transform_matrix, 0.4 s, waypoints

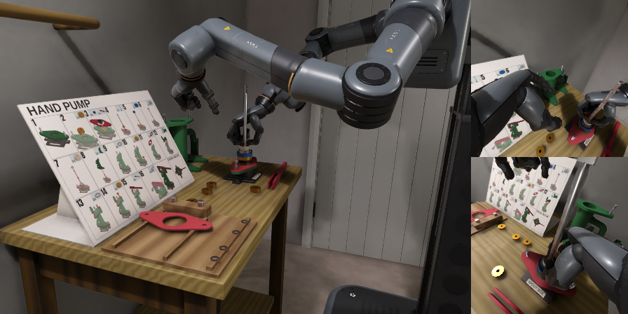R 481 152 85, -17 38 -91, 94 32 -4, 1, tips 20 34 104, 25 58 106, 6 44 67, -13 41 60. L 543 282 211, -19 -61 -77, -96 29 0, 37, tips 16 -10 123, 27 -82 125, 6 -44 75, -13 -40 67. Base. Camera 98 1086 326, 39 -88 -26, -91 -41 1
right matrix: -0.279 0.945 -0.171 0.481 0.865 0.325 0.383 0.152 0.417 -0.041 -0.908 0.085; gripper: 0.001; thumb: 0.020 0.034 0.104; index: 0.025 0.058 0.106; middle: 0.006 0.044 0.067; ring: -0.013 0.041 0.060
left matrix: -0.228 -0.956 -0.185 0.543 -0.733 0.294 -0.614 0.282 0.641 -0.004 -0.767 0.211; gripper: 0.037; thumb: 0.016 -0.010 0.123; index: 0.027 -0.082 0.125; middle: 0.006 -0.044 0.075; ring: -0.013 -0.040 0.067
base: 0.000 0.000 0.000

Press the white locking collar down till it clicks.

right matrix: -0.273 0.946 -0.176 0.481 0.869 0.321 0.378 0.151 0.414 -0.050 -0.909 0.091; gripper: 0.000; thumb: 0.018 0.036 0.106; index: 0.025 0.057 0.108; middle: 0.006 0.044 0.068
left matrix: -0.228 -0.956 -0.186 0.544 -0.732 0.294 -0.614 0.283 0.642 -0.004 -0.767 0.210; thumb: 0.017 -0.010 0.123
